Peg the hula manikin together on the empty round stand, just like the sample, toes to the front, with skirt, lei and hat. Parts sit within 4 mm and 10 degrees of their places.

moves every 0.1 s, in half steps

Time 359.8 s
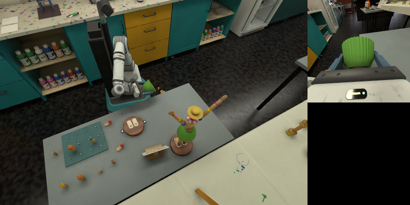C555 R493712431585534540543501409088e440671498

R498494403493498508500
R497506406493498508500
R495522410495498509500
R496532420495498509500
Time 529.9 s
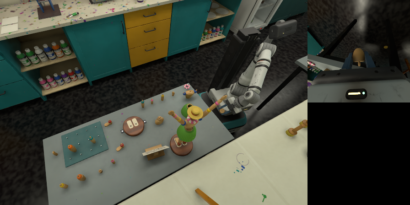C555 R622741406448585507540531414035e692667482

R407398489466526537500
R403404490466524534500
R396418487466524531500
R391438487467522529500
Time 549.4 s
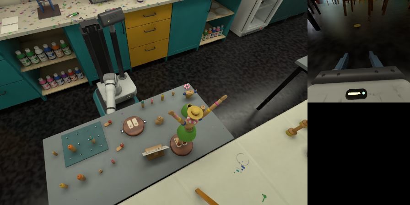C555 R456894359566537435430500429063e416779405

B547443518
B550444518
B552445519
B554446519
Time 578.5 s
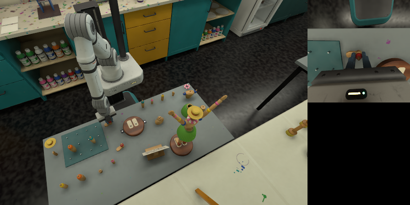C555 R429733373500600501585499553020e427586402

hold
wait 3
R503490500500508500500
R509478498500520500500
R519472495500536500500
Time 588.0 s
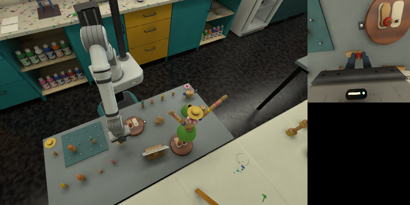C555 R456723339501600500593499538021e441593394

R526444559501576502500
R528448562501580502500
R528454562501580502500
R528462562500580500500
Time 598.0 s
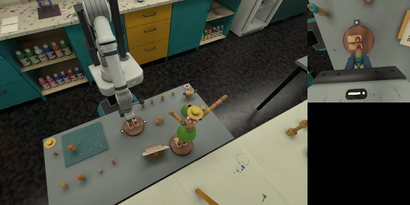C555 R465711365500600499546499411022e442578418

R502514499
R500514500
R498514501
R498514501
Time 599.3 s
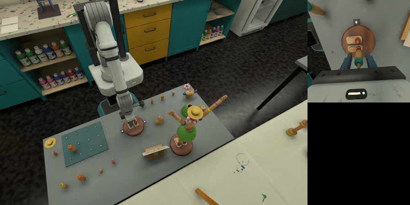C555 R465716365500600499546499411042e444581414

hold
hold
hold
R500482500
R500460500
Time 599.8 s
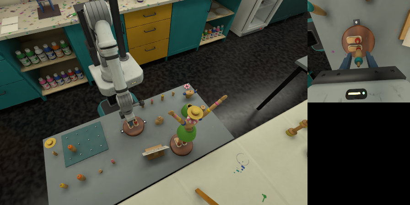C555 R465714365500600499546499411044e444580415

R500438500
R501430502
R506442511
R514462525
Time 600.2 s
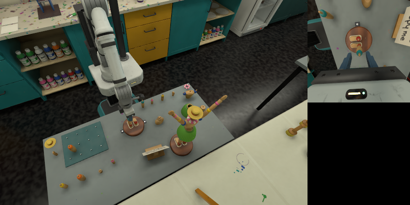C555 R465701366500600499546499411044e440575425

R529488551
R541506575
R543518594
R539524602
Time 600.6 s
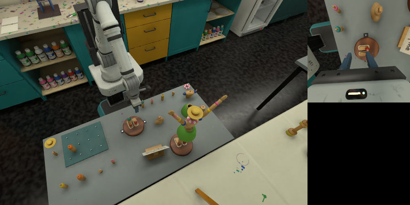C555 R473702381500600499546499411044e441572433

R533526604
R528528600
R524526586
R519520564
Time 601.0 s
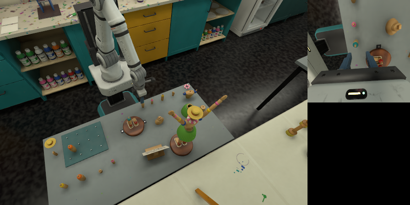C555 R480707402500600499546499411044e444571439

R511510534
R504504512503500500500
hold
hold
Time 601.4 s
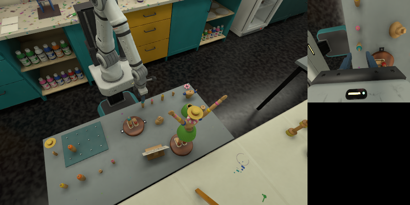C555 R481709406499600500546500411044e445572440

R504518499499500498500
R509538498
R507550499
R503552500
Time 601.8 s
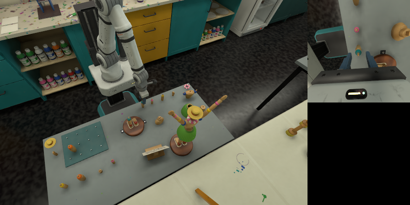C555 R482717406500600499546500411044e451574435

R498552501
R500548500
R500542500
R500534500
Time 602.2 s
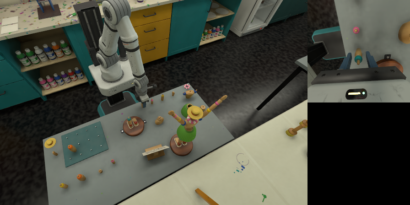C555 R483728406500600499546500411044e460580427

R498520501
hold
hold
R500500500
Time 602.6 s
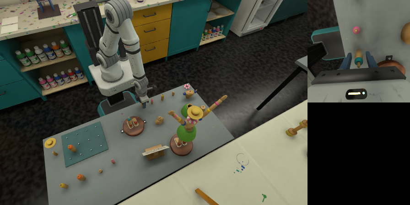C555 R482729406500600499546499411044e462582425

R500500500500500500460
R500500500500500500460
R500500500500500500460
R500500500500500500462
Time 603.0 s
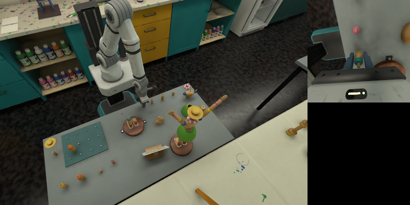C555 R482729406500600499546499411025e463582425

hold
hold
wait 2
R500480497
R498464491
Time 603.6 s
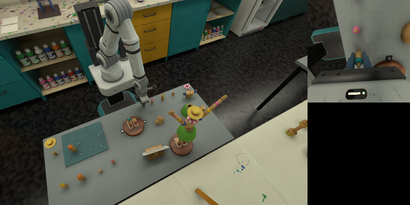C555 R483728406500600499546499411022e461581426

R490460467
R483462440
R480460416
R475456406501500502500
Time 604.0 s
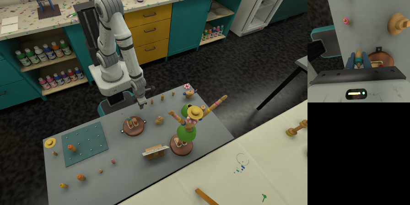C555 R480720397500600500546500411022e452577426

R474454401
R474456401
R479468415
R484484434
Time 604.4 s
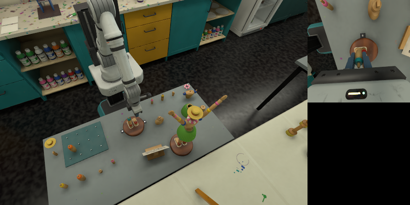C555 R474710374500600500546500411022e446577422

R492494463
R499498488
hold
R500500500
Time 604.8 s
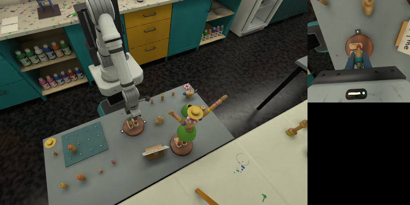C555 R473709369500600500547500411022e445578420

R500502500
R500510500
R500518500499500498500
R499520498
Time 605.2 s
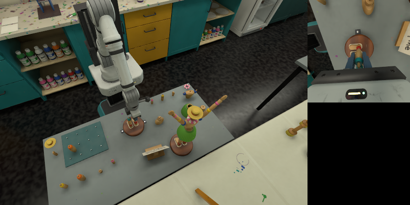C555 R473711369500600500547500411022e446579419

R500516500
R500516500
R500514500
R500512500
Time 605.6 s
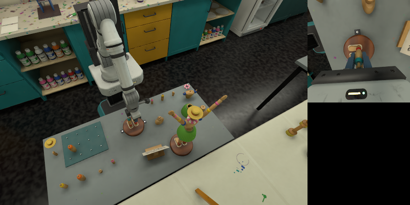C555 R473715369500600500546499411022e447580416

R500510500
hold
hold
R500500500
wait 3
R500500500500500500522
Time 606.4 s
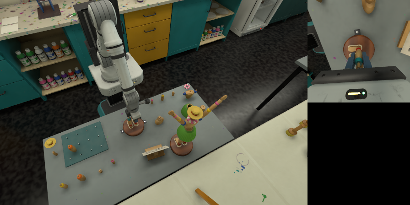C555 R473716369500600499547499411022e448580416

hold
hold
hold
hold
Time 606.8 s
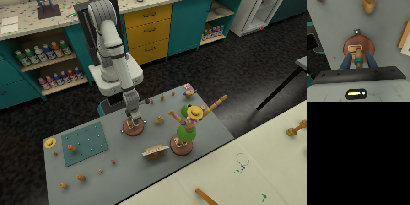C555 R473716369500600499547499411044e448580416

hold
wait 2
R500482500500500500506
R500460500
R498436501
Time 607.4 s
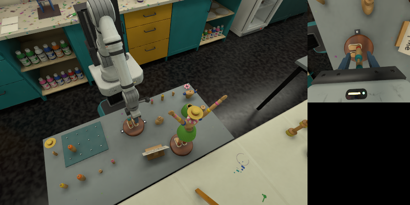C555 R473712369500600499546499411050e446579419

R497422500
R486430485
R468448469
R446472443
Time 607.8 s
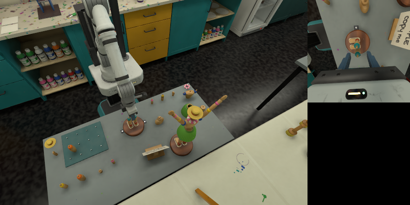C555 R468696364500600499547499411050e440574427

R427486423
R420498410
R419506409
R420512408
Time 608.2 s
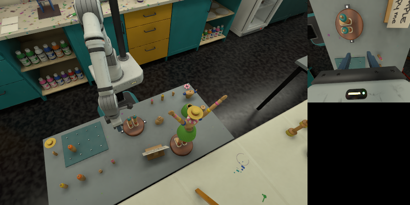C555 R452696348501600500546500411050e435577417

R422514404
R424516402500500500500
R426518403
R426520403
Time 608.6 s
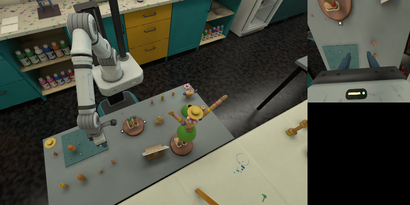C555 R434699324501600500546500411050e429586402

R430520400
R431522399
R431524399
R434524399
